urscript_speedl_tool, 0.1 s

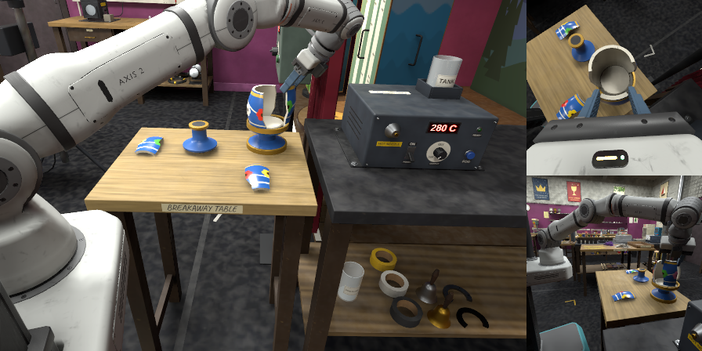R 85 259 924, -51 81 28, 51 2 86, 51. Camera 465, 2 52 86, 100 -4 0

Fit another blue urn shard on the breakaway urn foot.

speedl(in_tool([0.007, 0.001, 0.024, 0.00, 0.00, 0.00]), a=5)
rq_move(158)
